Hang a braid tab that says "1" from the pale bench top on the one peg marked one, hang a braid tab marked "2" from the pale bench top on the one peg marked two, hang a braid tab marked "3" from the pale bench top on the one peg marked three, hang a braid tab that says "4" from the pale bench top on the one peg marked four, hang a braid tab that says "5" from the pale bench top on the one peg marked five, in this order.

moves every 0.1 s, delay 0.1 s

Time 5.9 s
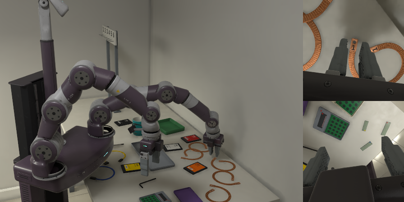C520 R502679546501600500460500409094e442586545 L585726658515596525586500448023e518633639

L500504500
L500503499
L500503499
L500504500
L499504500
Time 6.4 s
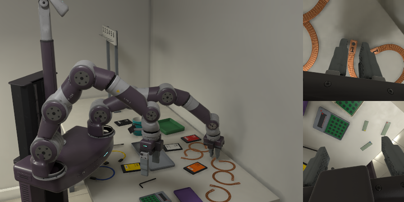C520 R502679546501600500460500409094e442586545 L586729659515595526585500448023e519635638

L499503500500500499500
L499503499
L499504499
L499504500
L499499500
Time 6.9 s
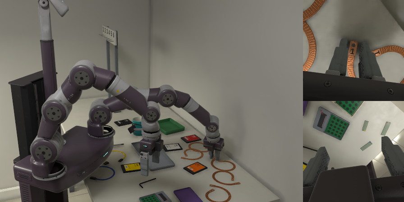C520 R502679546501600500460500409094e442586545 L586731659516595526585500448023e519637638

hold
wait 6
L499498500
hold
L499498499500500500477
hold
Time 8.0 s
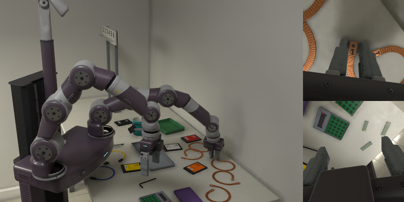C520 R502679546501600500460500409094e442586545 L586731659516595525585500448023e519637639

hold
L499499500
hold
hold
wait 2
L498492499
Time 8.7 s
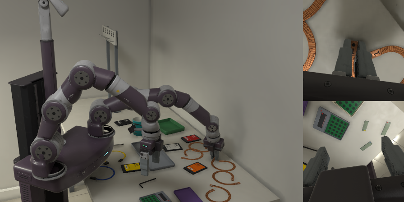C520 R502679546501600500460500409094e442586545 L586731659516595525585500448012e519637639

L498484499
L497473499499497498500
L496464499497493496500
L495455498493484494500
L495452498489475492500
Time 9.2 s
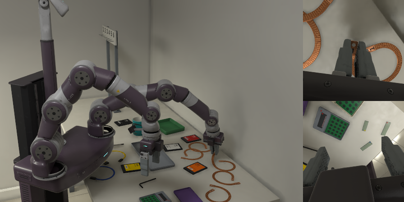C520 R502679546501600500460500409094e442586545 L585721658518595524587496452011e516629639

L496454498486470491500
L497459498484468491500
L497461497483467491500
L497461497483467492500
L496460497482467492500
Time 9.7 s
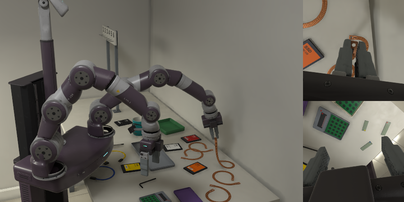C520 R502679546501600500460500409094e442586545 L584699657524596512597475507011e508612641

L496460497482468492500
L495460497481468493500
L494460497480469494500
L492460497479469495500
L490461497479469495500
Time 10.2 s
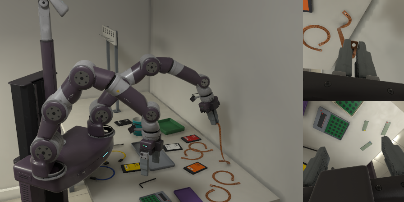C520 R502679546501600500460500409094e442586545 L582676655536593496566478572011e495598644

L489461497478469496500
L487460496477470496500
L485461496476471497500
L483462496476471498500
L482463496475472499500
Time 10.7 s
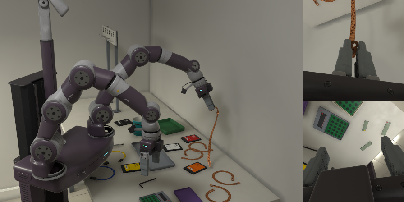C520 R502679546501600500460500409094e442586545 L576658654547587484520507598011e484590644

L481463496474472499500
L479465496474473499500
L477466496474473499500
L476467496473474500500
L475467495472475500500
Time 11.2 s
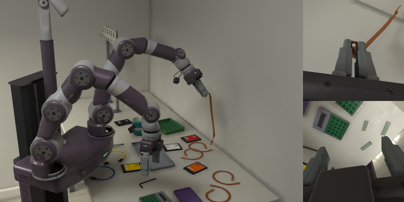C520 R502679546501600500460500409094e442586545 L566640652561575474472550582011e468581642

L474469495472475500500
L472470496471475500500
L470469496472477499500
L469468496474479498500
L469469497480483496500
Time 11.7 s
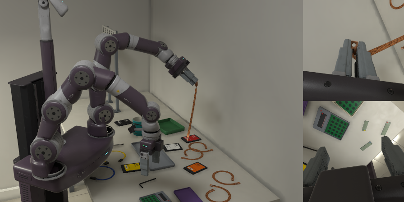C520 R502679546501600500460500409094e442586545 L553624650574560470446580527011e449577635

L471472497488488495500e467497479
L478478498495493496500
L486486499499496497500
L493493499
L497497499
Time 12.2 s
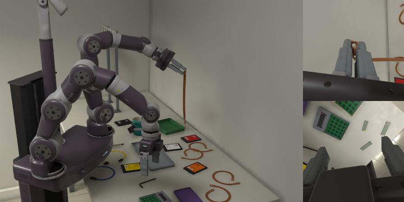C520 R502679546501600500460500409094e443586545 L540611649584548476450587499011e434576625

hold
hold
hold
hold
hold
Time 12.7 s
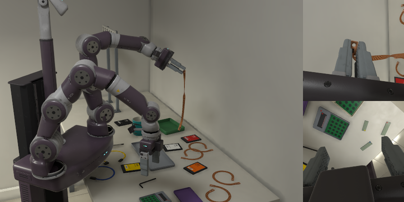C520 R502679546501600500460500409094e443586545 L540611648584548476450587499011e433576625

B499501501
B496503504
B491508510
B485513517
B478518523
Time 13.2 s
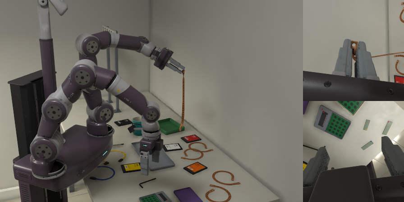C520 R502679548501600500461500408094e442586548 L538611651585548477450587498011e432576627

B472522529
B467526535
B463530541
L499499501 B458533545
B454536549
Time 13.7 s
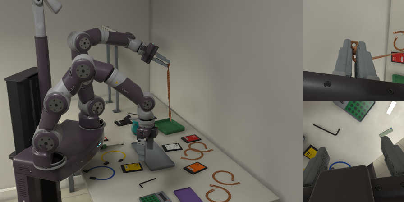C520 R497679577501600500472500404094e438585569 L521611684587548487451587492011e418576647

B450539553
B447542557
B445542558
B444543559
B443544560
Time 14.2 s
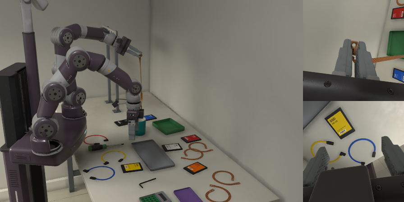C520 R480679625501600500492500400094e424585605 L482611735588548505453587482011e389576677

B442544562
B444543560
B444543559
B446541556
B449539554
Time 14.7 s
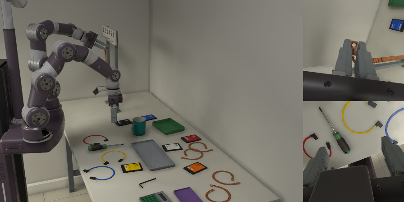C520 R448679677501600500516500401094e396586646 L423611783584548526459587472011e343576707

B453537551
B456535547
B462531541
B466527537
B471523531
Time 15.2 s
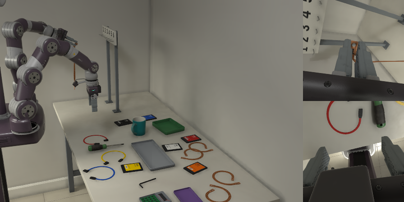C520 R420678705501600500532500405094e377586665 L378611807579548539464587465011e316576717

B477519525
B483514519
B489509512
B495504505
hold
